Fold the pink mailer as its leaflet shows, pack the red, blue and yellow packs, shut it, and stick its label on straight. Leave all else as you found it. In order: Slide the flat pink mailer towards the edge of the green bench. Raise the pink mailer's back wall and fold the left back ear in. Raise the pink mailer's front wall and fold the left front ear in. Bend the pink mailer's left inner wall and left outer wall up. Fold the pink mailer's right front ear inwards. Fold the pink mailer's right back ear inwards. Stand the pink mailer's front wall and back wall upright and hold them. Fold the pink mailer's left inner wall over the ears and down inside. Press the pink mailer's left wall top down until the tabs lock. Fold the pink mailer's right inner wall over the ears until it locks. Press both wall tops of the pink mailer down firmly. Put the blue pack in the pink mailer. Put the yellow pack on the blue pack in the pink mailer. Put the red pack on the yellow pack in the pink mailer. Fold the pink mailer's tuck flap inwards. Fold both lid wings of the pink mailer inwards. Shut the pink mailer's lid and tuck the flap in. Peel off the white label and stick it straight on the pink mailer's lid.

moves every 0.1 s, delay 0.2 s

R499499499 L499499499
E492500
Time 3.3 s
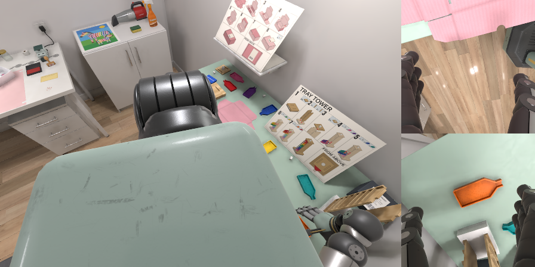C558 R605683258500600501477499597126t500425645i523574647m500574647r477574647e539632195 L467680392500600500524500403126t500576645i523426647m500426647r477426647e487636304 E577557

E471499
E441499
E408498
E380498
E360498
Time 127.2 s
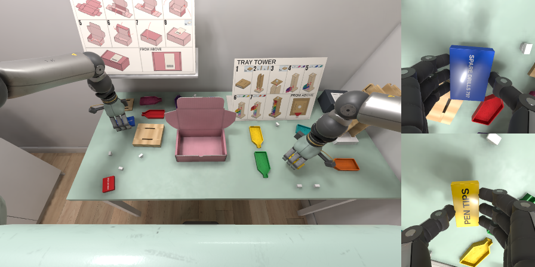C556 R591657327500600501413500451031t500473644i523522646m500523646r477521647e634552279 L411657368500600501464499593050t500536645i523469646m500469646r477469646e388552305 E500556

R456483523500523501500 L533486462499482499500
R455483522500523500500 L534485461500482500500
R458484520500521500500e468493534 L535487463499482500500e499496500
R474490512500513500500e480492521 L540490473499482500500e511493510
Re492496508 L546493483499481500500e524492519
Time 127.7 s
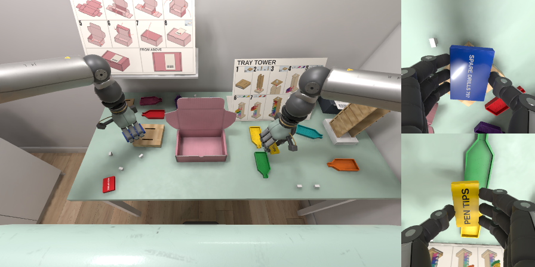C556 R569649338500600500401500487031t500473644i523522646m500523646r477521647e622550294 L427650350500600501438499578050t500536645i523469646m500469646r477469646e382551299 E500556

L550497492499481500500e529498523
L553498498500481500500e536497525
L552500501500482500500e541495525
L551499502500482500500e543496523
R499499499 L550500501500482500500e547494521
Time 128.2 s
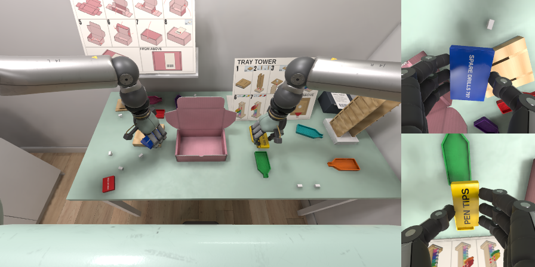C556 R563646341500600500400500499031t500473644i523522646m500523646r477521647e617547299 L455646343500600500413500549050t500536645i523469646m500469646r477469646e398546311 E500556

L551500501500482500500e546497518
L551501501500482499500e545504515
L551503500500482499500e545509511
L550501501501482500500e549500509
L546503500501484500500e547501506
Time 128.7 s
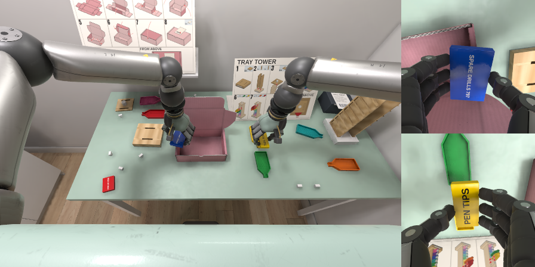C556 R563647341500600500400500499031t500473644i523522646m500523646r477521647e616549299 L482649344500600499402500518050t500536645i523469646m500469646r477469646e423547320 E500556

L528499501501490500500
L509501498
hold
L497499499
hold
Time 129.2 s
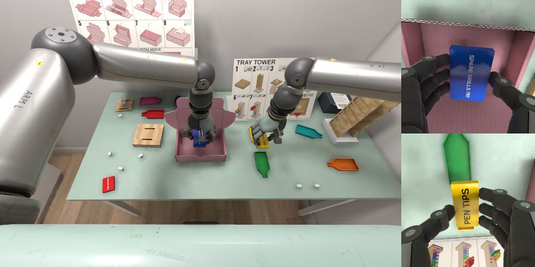C556 R562647341500600500400500499031t500473644i523522646m500523646r477521647e616548299 L498649344499600500400499498050t500536645i523469646m500469646r477469646e435547322 E500556

hold
R501499499
hold
R500499499
hold
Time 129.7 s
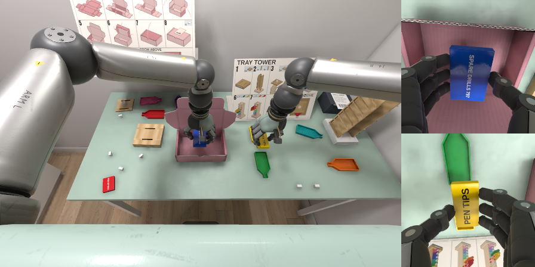C556 R563647341500600500400500499031t500473644i523522646m500523646r477521647e616548299 L498649344500600500400500499050t500536645i523469646m500469646r477469646e436547322 E500556

hold
hold
L499512499
L499525500
L499531499
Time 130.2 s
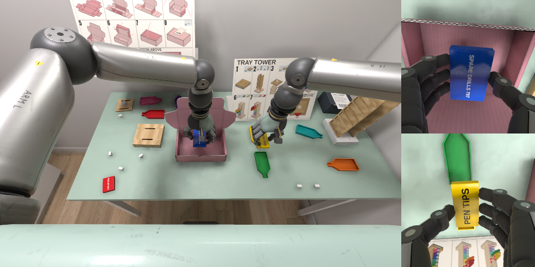C556 R563647341500600500400500499031t500473644i523522646m500523646r477521647e617548299 L498651345500600500400500499050t500536645i523469646m500469646r477469646e436548322 E500556

L500529499
L499530499
L499529499
Rt500508498m500498499r500492497 L499522498
L499515499
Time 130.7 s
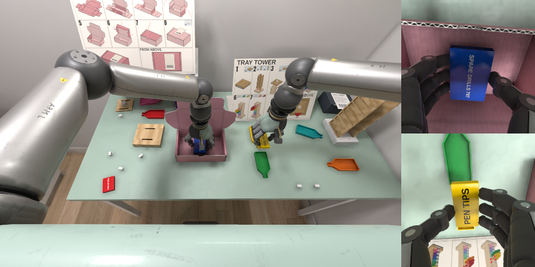C556 R563647341500600500400500499031t500473644i523522646m500523646r477521647e616548299 L498668345500600500400500499050t500536645i523469646m500469646r477469646e439559321 E500556

hold
L499502499
hold
hold
Lt500491499i500505500m500504500r500504500
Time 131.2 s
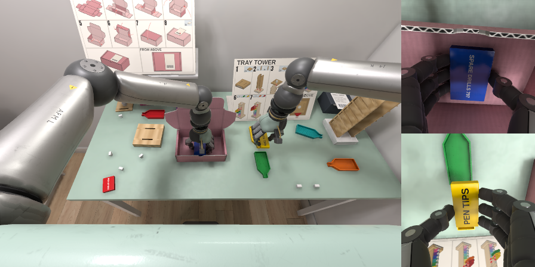C556 R563647341500600500400500499031t500473644i523522646m500522645r477520646e616548299 L498672345500600500400500499050t500536645i523469646m500469646r477469646e440562321 E500556

Lt500497500i500502500m500502500r500502500
Lt500501500i500499500m500499500r500499500
hold
R499499499 Lt500501500i500499500m500499500r500499500
Li500498500m500498500r500498500
Lt500503500i500496500m500496500r500496500
Lt500507499i500490500m500490500r500490500
Lt500512499i500485500m500485500r500485500
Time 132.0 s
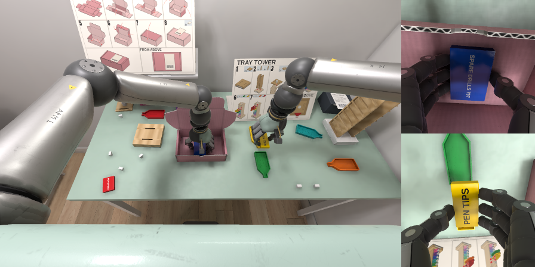C556 R563647341500600500400500499031t500473644i523522646m500522645r477520646e616548299 L498672345500600500400500499054t500539645i523468646m500468646r477468646e439562321 E500556

L499501498t500513500i500480500m500480500r500480500
Lt500507500i500482500m500482500r500482500
Lt500502500i500486499m500486499r500486499
hold
Lm500496500r500496500
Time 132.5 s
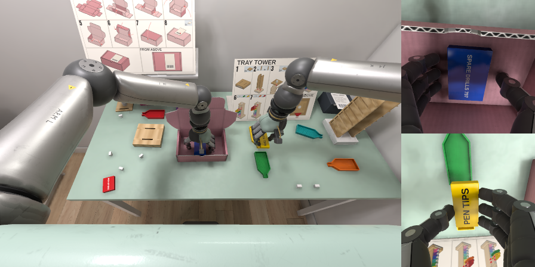C556 R563647341500600500400500499031t500473644i523522646m500522645r477520646e617548299 L498672345500600500400500499085t500550645i523448646m500448646r477449646e439562321 E500556

R495499499 L500496498i500500501m500499500r500499500
R478500500 L499477498t500499500m500500501r500500501e499485502
R460500501 L497456499500501500500t500495500i500505501m500506501r500506501e492469502
R450500502e465496527 L489447500500506500500t500491500i500508501m500509501r500509501
R448500502e459492527 L479450499500511500500t500502500i500503500m500505500r500505500
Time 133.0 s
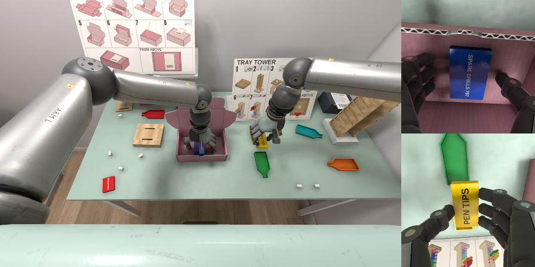C556 R559647341500600500400500499031t500473644i523522646m500522645r477520646e614548301 L498668345500600500400500499088t500549644i523443646m500443646r477444646e438559321 E500556

R450500503e459496524 L465466498500515500500i500505500m500505500r500504500
R451500502e460501521 L453481498499517500500i500501500m500501500
R451501502 L446492499499518500500t500498500i500504500m500504500r500504500
R451501502e456499516 L446497500500518500500t500501500i500502500m500501500r500501500
R450501501e452495514 L444499499500518500500t500498500i500502500m500503500r500502500
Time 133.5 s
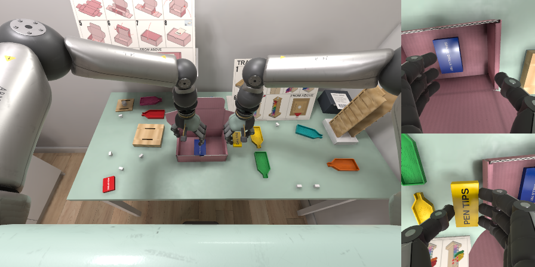C556 R531649343500600500400500499031t500473644i523522646m500522645r477520646e589548316 L482648345500600500403500523081t500549645i523450647m500451646r477451646e419542319 E500556

R450499503e454497512 L445497498500517500500t500502500m500499500r500499500
R452499503e456502509 L448498493500517500500
R456501501e458504506 L450502485500518501500m500499500
R473501500 L453505475499518501500
R491499500 L457505467499518500500
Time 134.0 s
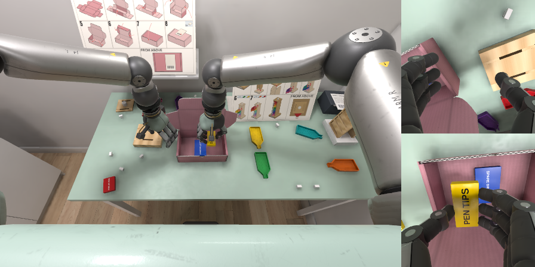C556 R504649344500600499400500499031t500473644i523522646m500522645r477520646e565547322 L452647343500600500416500554079t500549645i523452647m500452646r477452646e396537308 E500556

R501499499501500501500 L462507464500517500500e459514469
L463507463500517500500e457525463
L460508463500517500500
L460507464500517500500
L461507464500518500500e469516454
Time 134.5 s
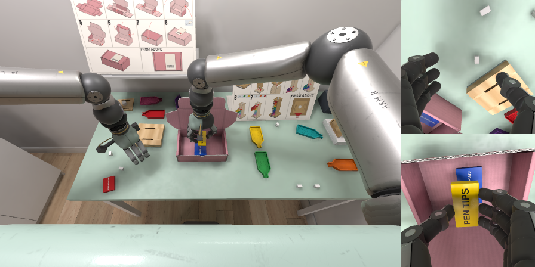C556 R499648345500600500400500499031t500473644i523522646m500522645r477520646e563547322 L429650325501600500438500579080t500549645i523452647m500452646r477452646e372543288 E500556

R502499499 L461507464500518500500
L461507464500517500500
L464507466500516501500
L479504479500510501500
L493501492
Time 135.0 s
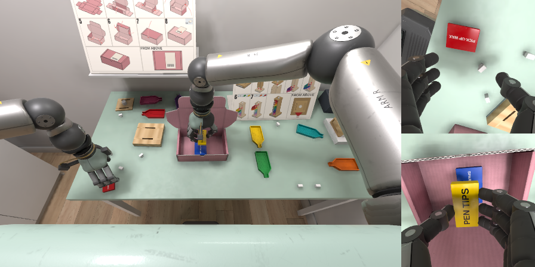C556 R500647345500600500400500499031t500473644i523522646m500522645r477520646e564546322 L408654306501600500467500594080t500549645i523452647m500452646r477452646e358550260 E500556

hold
hold
L501499499500500500500
hold
R500498498
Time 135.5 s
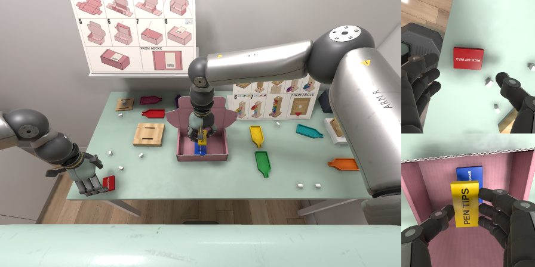C556 R500648345500600500400500499031t500473644i523522646m500522645r477520646e564546322 L404655302500600500472500596080t500549645i523452647m500452646r477452646e357551256 E500556

R501498498
hold
hold
hold
hold
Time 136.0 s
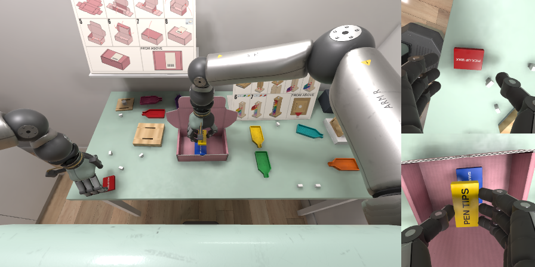C556 R500647345500600500400500499031t500473644i523522646m500522645r477520646e564546322 L404655302500600500472500596080t500549645i523452647m500452646r477452646e357551257 E500556

R502510499i500492498r500493498 L500510499
R503522499 L500521500500499500500
R503527500 L501526501
R502526500 L501526501500499500500e504510510
R502526498 L501526499e503513508
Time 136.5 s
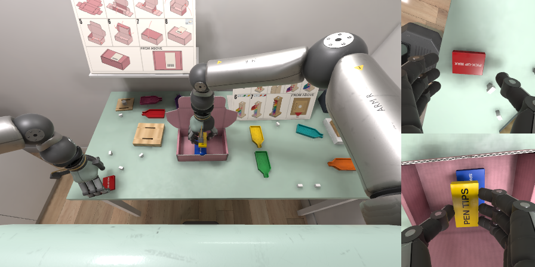C556 R500654345500600500400500499031t500473645i523521646m500522645r477520646e563549322 L404661303500600500472500596080t500549645i523452647m500452646r477452646e357552259 E500556

R501524498 L501524498
R501521498 L501514499
R501514500
R501508500
R501502499
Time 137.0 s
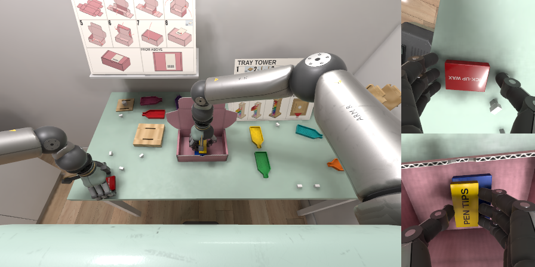C556 R500668345500600500400500499031t500473645i523521646m500522645r477520646e561558322 L403673303500600500471500596079t500549645i523452646m500452646r477452646e359557263 E500556

Ri500494498m500500501 Lt500501501r500500501
hold
Rt500507499i500495499m500499500r500496499 Lt500498500i500502500m500502500r500502500
Rt500502500i500498500m500500499r500498500 Lt500495500i500505500m500506500r500505500
Rt500499500i500500501r500501500
Ri500501500m500501500 Li500506500m500506500r500505500
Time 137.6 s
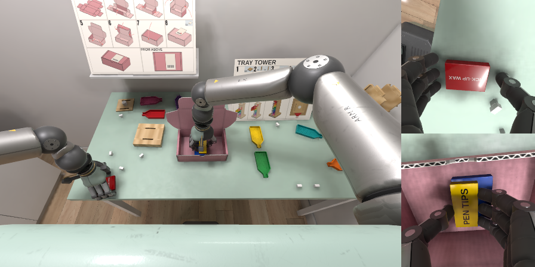C556 R500668346499600500400499499032t500472645i523521646m500522646r477519646e561560322 L403673303500600500471500596079t500549645i523452646m500453646r477452646e359558263 E500556

Rt500499500m500502500r500502500 Li500506500m500506500r500505500
Ri500502500 Lr500505500
Rt500498499i500504500m500504500r500504500 Lt500495500i500506500m500505500r500506500
Rt500496500i500507501m500505501r500506501 Lm500505500
Rt500495499i500507501m500504500r500507501 Lt500495500i500505500m500505500r500505500
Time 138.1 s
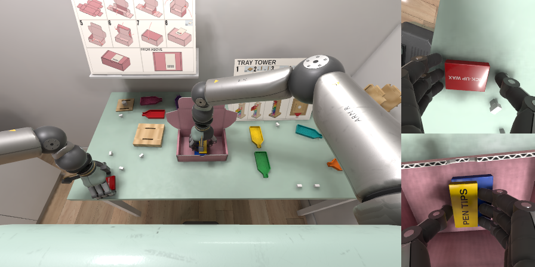C556 R500668345499600500400499499036t500470645i523521645m500523645r477521645e561560322 L403673303500600500471500596072t500548645i523457646m500459646r477457646e359557263 E500556

Rt500498500i500507501m500504500r500507501 Lt500494500i500505500m500505500r500505500
Rt500501500i500507501r500507501 Li500505500m500505500r500505500
L500502499i500505500r500505500
Lt500494501i500505501m500505501r500505501
Ri500505502m500499500 Li500505501r500505501
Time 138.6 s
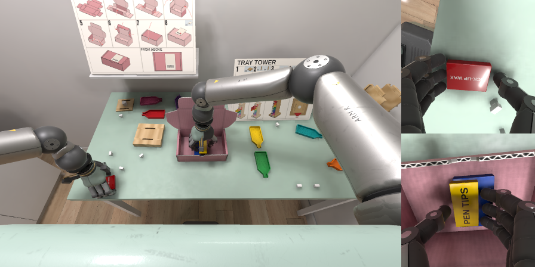C556 R500668346499600500400499499043t500468645i523527645m500528645r477526645e561560322 L403673303500600500471500596065t500545644i523462646m500463646r477462646e358557263 E500556

Rm500499500 Lm500505500
Rr500503501 Lt500495500i500505500m500505500r500505500
Ri500503502r500502501 Lt500495500i500505500m500505500r500505500
Lm500505500
Rr500501501 Lt500500499i500505500m500500499r500505500
Li500505500m500499500r500505500
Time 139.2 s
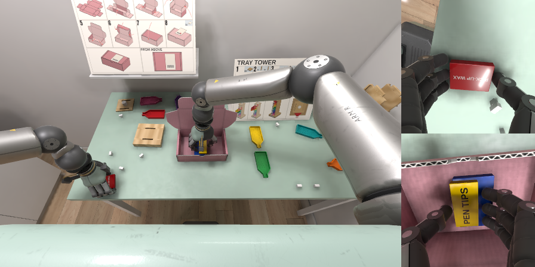C556 R500668346499600500400499499041t500468645i523527646m500527645r477527646e561560322 L403672303500600500471500596058t500543645i523465647m500467647r477466647e358557263 E500556

Rr500500501 Li500505500m500499500r500505500
Rr500500501 Lt500499500i500505500r500505500
Li500505500r500505500
Rr500499501 Li500505500
Li500505500r500505500
Li500505500r500505500
Rr500499500 Li500505500
Rr500499500 Li500505500r500506500
Li500505500
Lt500499501
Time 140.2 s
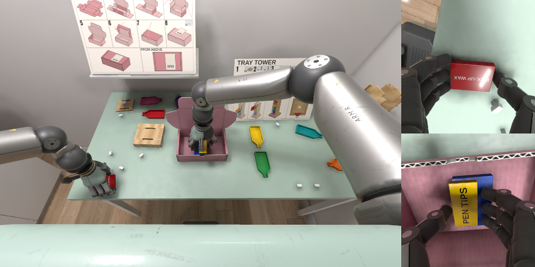C556 R500668346499600501400499498041t500468645i523527646m500527645r477526646e561559322 L403672303501600499471501596060t500544645i523469647m500466647r477469647e358557264 E500556

Rr500498499 Li500506500r500502500
Ri500503500 Li500501500r500501500
Lt500495500i500502499m500502500r500503499
Lt500491499i500505499m500505499r500506499
Rr500501500 Lt500488499i500507499m500506499r500508499
Ri500502501 Li500508499r500508499
R501497499 Lr500509499
R502478498 Lt500488499i500508499
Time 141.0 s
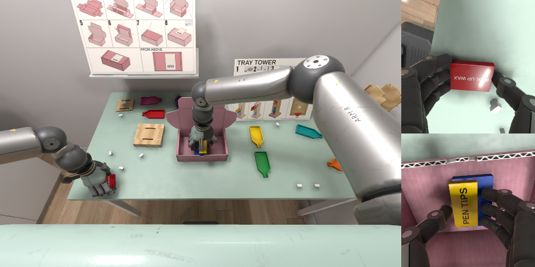C556 R500668346499600500400499499041t500468645i523527645m500527645r477525645e561560322 L403672303500600500471500596056t500542645i523469647m500468646r477469647e358557263 E500556

R505456498i500502501m500501501r500502501e511471501
R516447497i500502500m500502501r500505501e521464500 Le501502503
R528454494m500503501
R541466494t500499500m500502501
R550479494r500502500
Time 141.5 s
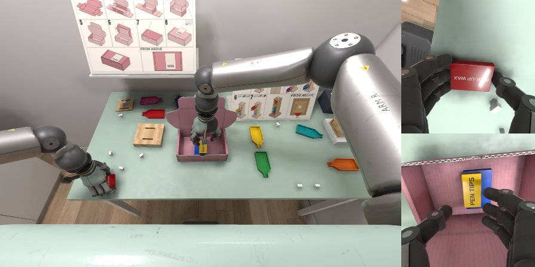C556 R507648344500600501400500499043t500468645i523530646m500529646r477529646e571546322 L404672303500600500471500596056t500542645i523470646m500469646r477469647e359557263 E500556

R555485494
R555487493e547488482
R555488493e545488479
R554488494e542491477
R556488494e543493473
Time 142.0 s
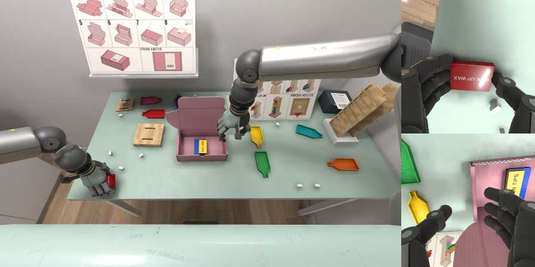C556 R535640341500600501400500499045t500468645i523530646m500530647r477530646e597539313 L403672303500600500471500596056t500542645i523470646m500469646r477469647e358557263 E500556

R551489494
R532493495
R510497498
hold
hold
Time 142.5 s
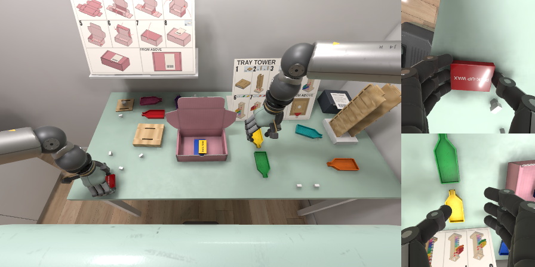C556 R555635339499600501400499498045t500467645i523530646m500530647r477530646e612537302 L403672304500600500471500596055t500542645i523470646m500469646r477470646e358557263 E500556

hold
hold
R500500500
R500500501
hold
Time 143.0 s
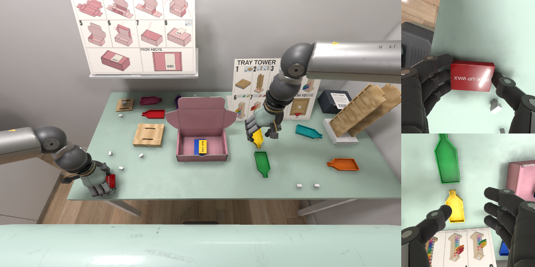C556 R555635339500600500400500499045t500467645i523530646m500530647r477530646e613537302 L403672303500600500471500596055t500542645i523470646m500469646r477470647e358557263 E500556

hold
hold
L500480499
L502459501500499500500
L512454509501494500500
L524463518500490501500
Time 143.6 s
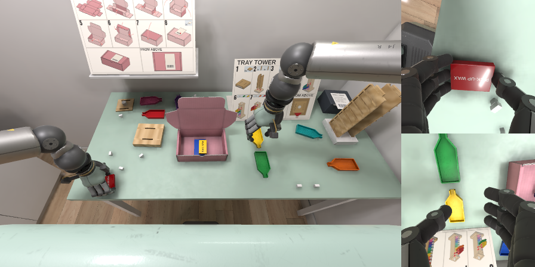C556 R555636339500600500400500499045t500467645i523530646m500530647r477530646e613537302 L403667303500600500471500596055t500542645i523470647m500469646r477470647e357555259 E500556

L534475527500486501500
L538486532500484501500e522493551
R501501500 L539491533499483500500e526493553
L540492533500482500500
L540491533500482500500
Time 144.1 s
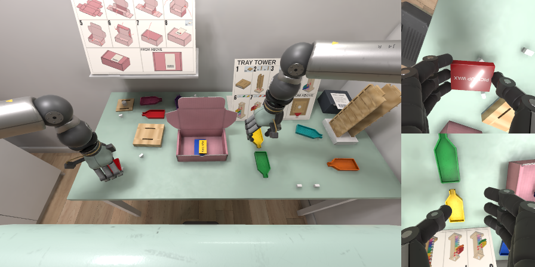C556 R555636340500600500400500499045t500467645i523530646m500530647r477530646e613537302 L418653316500600500450500587055t500542645i523470647m500469646r477470647e366551280 E500556

L541491532500482500500
L540491532501483500500e535496538
L541492533501482500500e541488537
L541493530500482500500e543488534
L544493526500482500500e545487531
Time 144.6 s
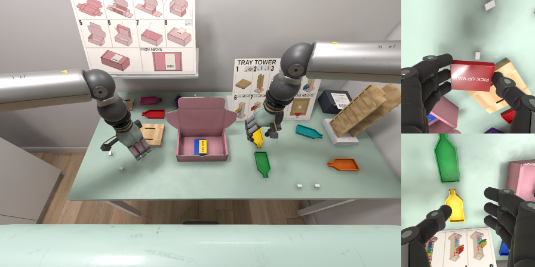C556 R555636339500600500400500499045t500467645i523530646m500530647r477530646e613537302 L440649334500600500424500565055t500542645i523470647m500469646r477470647e385549302 E500556

L548496516501482500500e543493526
L550499506501482500500e542502522
L551502500500483500500e543506520
L552502499501483500500e546499518
L551503498501483500500e547499515
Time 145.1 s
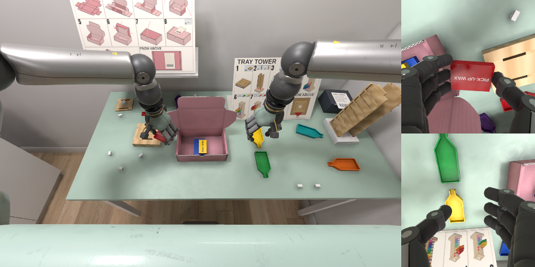C556 R555635339500600500400500499045t500467645i523530646m500530647r477530646e613536301 L463646344500600500408500539055t500542645i523470647m500469646r477470647e403544313 E500556

L553503499500482500500
L552502500500482500500
L547503500501484500500e547501506
L530501500501490499500e533494502
L509499500e511497500
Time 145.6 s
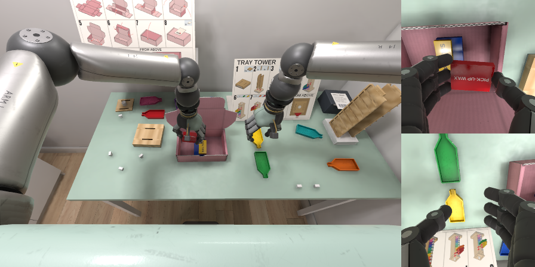C556 R555636339500600500400500499045t500467645i523530646m500530647r477530646e612537301 L494649344500600500400500504055t500542645i523470647m500469646r477470647e434547321 E500556

hold
hold
L498500499500500500500
hold
L500506499
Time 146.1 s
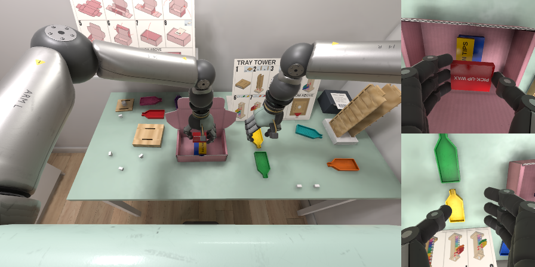C556 R555636339500600500400500499045t500467645i523530646m500530647r477530646e613537301 L499649345500600500400500498055t500542645i523470647m500469646r477470647e437546322 E500556

L499518499
L498527498
L498530498
L499526499
L499519499
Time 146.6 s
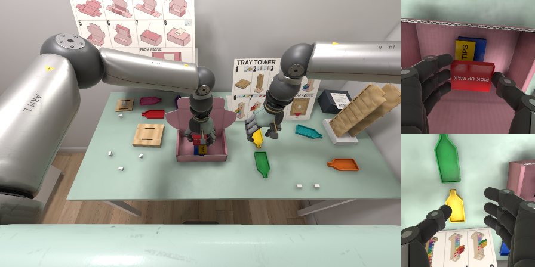C556 R555636339500600500400500499045t500467645i523530646m500530647r477530646e612537301 L499658345500600500400500498055t500542645i523470647m500469646r477470647e438553322 E500556

L499511499
hold
hold
hold
Lt500491499i500505499m500503500r500505499
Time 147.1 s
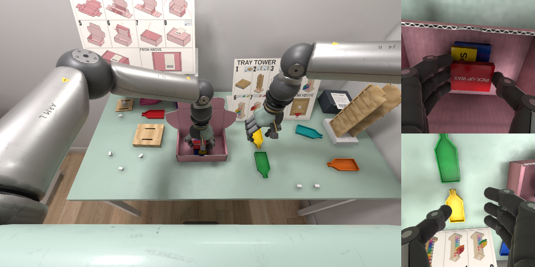C556 R555636339500600500400500499045t500467645i523530646m500530647r477530646e612537301 L499665345500600500400500498055t500542645i523470647m500469646r477470647e439557322 E500556

Lt500497500i500502500m500501500r500502500
Lt500501500i500499500m500499500r500499500
hold
Lt500501500i500499500m500499500r500499500
Li500499500m500499500r500499500
Lt500503500i500497500m500497500r500497500
Lt500505500i500492500m500493500r500494500
Li500490500m500492500r500491500
Lt500502500i500492500
